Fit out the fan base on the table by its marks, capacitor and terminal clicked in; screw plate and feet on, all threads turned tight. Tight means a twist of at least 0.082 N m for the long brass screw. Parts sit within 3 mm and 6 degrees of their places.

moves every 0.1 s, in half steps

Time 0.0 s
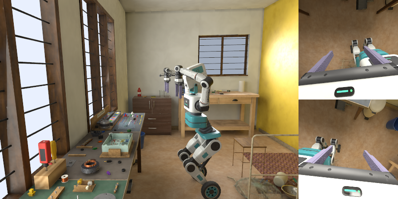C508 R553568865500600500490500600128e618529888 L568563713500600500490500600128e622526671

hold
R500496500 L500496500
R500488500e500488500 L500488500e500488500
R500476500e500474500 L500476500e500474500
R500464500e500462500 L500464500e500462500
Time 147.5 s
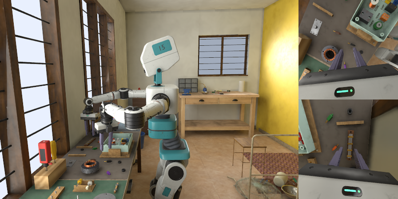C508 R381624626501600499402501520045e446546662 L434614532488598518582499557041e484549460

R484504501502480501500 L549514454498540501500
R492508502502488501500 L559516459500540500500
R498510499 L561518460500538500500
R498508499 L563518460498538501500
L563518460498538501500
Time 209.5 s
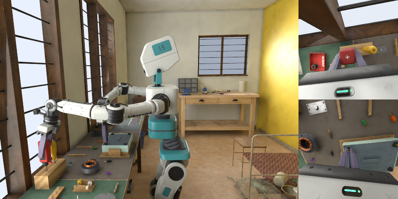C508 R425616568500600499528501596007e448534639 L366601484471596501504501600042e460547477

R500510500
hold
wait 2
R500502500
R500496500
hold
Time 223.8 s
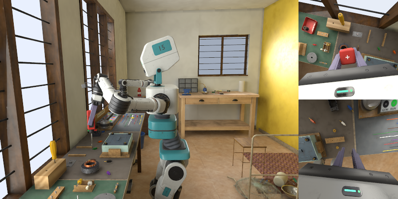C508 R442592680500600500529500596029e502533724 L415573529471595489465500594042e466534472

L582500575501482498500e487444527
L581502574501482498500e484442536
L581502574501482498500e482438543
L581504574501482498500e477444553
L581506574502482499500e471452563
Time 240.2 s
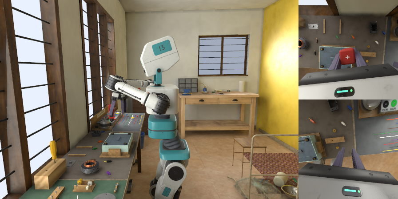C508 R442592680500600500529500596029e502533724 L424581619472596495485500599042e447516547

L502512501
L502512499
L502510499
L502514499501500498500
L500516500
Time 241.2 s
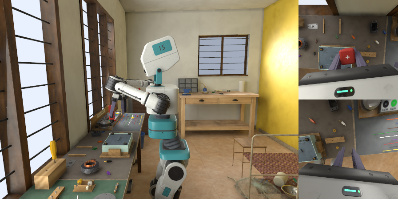C508 R442592680500600500529500596029e502533724 L425583619471596495485500599042e447517547

L500518500
hold
L502518499
hold
L500518500
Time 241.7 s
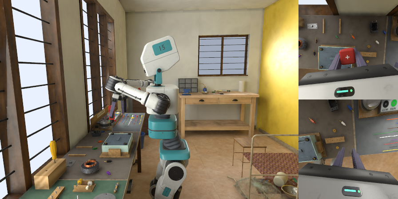C508 R442592680500600500529500596029e502533724 L425583618471596496485500599042e446517546

hold
L500518500
hold
L502518501
hold
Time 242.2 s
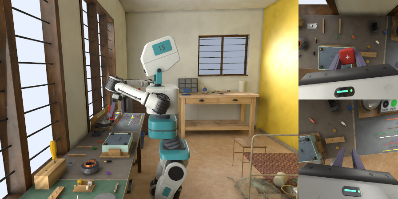C508 R442592680500600500529500596029e502533724 L425584619471596496485500599042e446518547

hold
L500518500
hold
hold
hold
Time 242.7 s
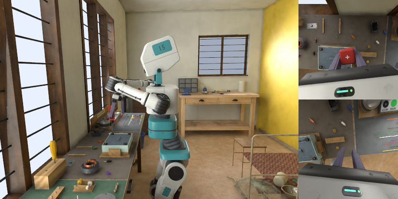C508 R442592680500600500529500596029e502533724 L424584619471596496485500599042e446518547

hold
hold
hold
hold
hold
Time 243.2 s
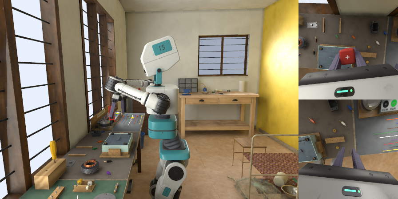C508 R442592680500600500529500596029e502533724 L424584618471596495483500599042e446518547

hold
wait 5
L502508501
L502500501
L502498499499502498500
L502496499499500498500
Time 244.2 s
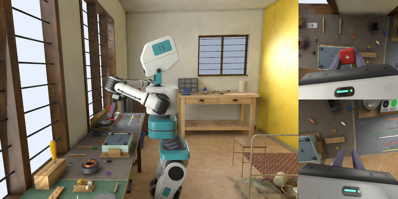C508 R442592680500600500529500596029e502533724 L424584619471596495484500599042e446518547

L502492499
L502484499
L502472499
L503458497
L504452486
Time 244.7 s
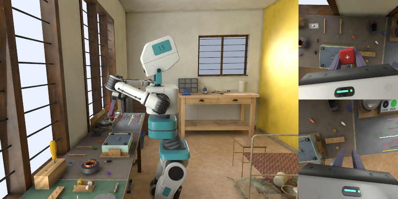C508 R442591680500600500529500596029e502533724 L425578618472596495484500599042e447516547

L500468473
L495474449e501482448
L496478426e498484425
L497484409500502500500e497490409
L497490401e501496401
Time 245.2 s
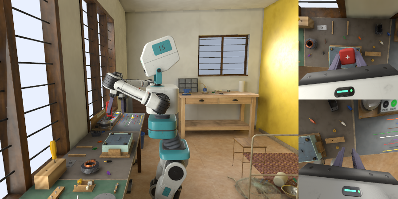C508 R442592680500600500529500596029e502533724 L424573600472596496485500599042e447512531

L496498399e508504401
L496502399e513508404
L496506405498500501500
L496510413
L497514428
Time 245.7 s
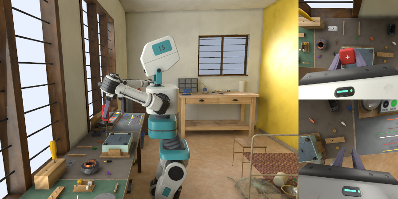C508 R442592680500600500529500596029e502533724 L423574574471596496485500599042e450515505

L498514444
L500516465
L500514481500502500500
L500510492
L499506498500500500500
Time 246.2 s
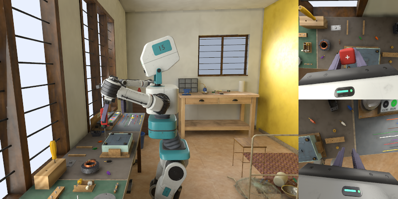C508 R442592680500600500529500596029e502533724 L422578567471596496486500599042e453519496

hold
L501500502
hold
hold
L500500500
hold
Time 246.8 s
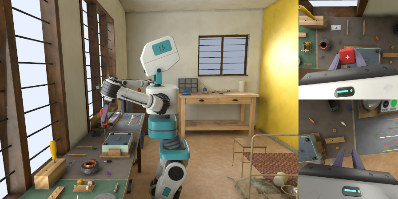C508 R442592680500600500529500596029e502533724 L422579568471596496486500599042e452519496

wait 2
L502500499
L502502499
L502506501
L504510501499500498500
L504512501
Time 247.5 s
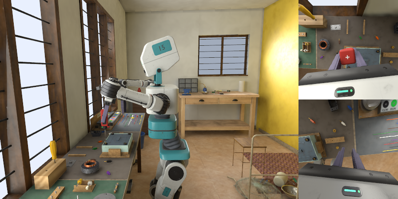C508 R442592680500600500529500596029e502533724 L423580568471596496486500599042e452520496

L502512499
L500512500
L500510500
L502510499
L502514499
